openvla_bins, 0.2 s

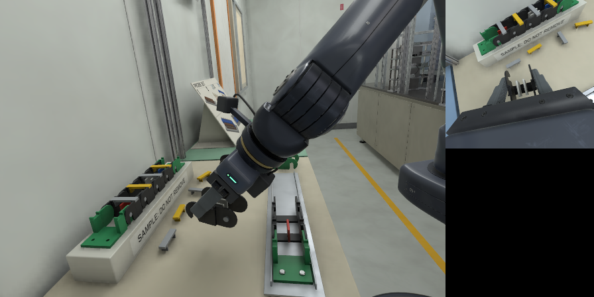R -23 84 421, -55 62 56, 44 -35 83, 53. Base. Camera 1179, -11 -95 -30

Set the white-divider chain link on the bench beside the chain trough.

133 123 131 129 100 119 101 128 128 128
